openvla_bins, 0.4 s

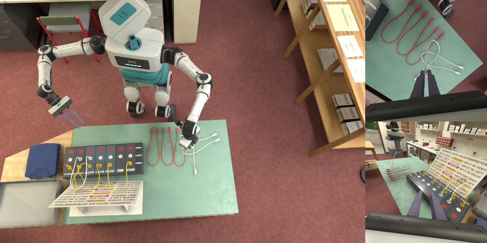R -592 16 1387, 66 71 25, -65 70 -29, 26. L 45 139 1385, 6 43 90, 58 -75 32, 11. Base. Camera 1507, 2 -37 -93

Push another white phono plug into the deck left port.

128 128 128 128 128 128 52 99 84 94 146 82 99 0 128 128 128
